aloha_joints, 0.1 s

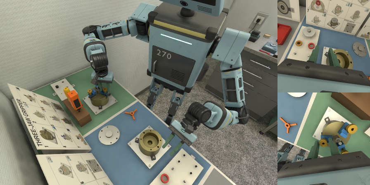R joints 76 57 -72 117 78 -94 -151, 393 -273 137, 0 0 -100, 48 -88 0, 32. L joints 34 35 -29 119 -154 73 27, 522 206 151, 74 -21 -64, -27 -96 0, 32. Torso joints 510. Base. Camera 814 197 771, -60 -33 -73, -53 84 5
[0.601, 0.617, -0.504, 2.081, -2.696, 1.271, 0.471, 0.29, 1.328, 0.994, -1.258, 2.040, 1.363, -1.641, -2.640, 0.29, 0.510, 0.000, 0.000, 0.000]

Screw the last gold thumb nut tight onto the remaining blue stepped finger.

[0.601, 0.616, -0.504, 2.082, -2.696, 1.272, 0.471, 0.29, 1.328, 0.995, -1.259, 2.041, 1.362, -1.639, -2.688, 0.29, 0.510, 0.000, 0.000, 0.000]
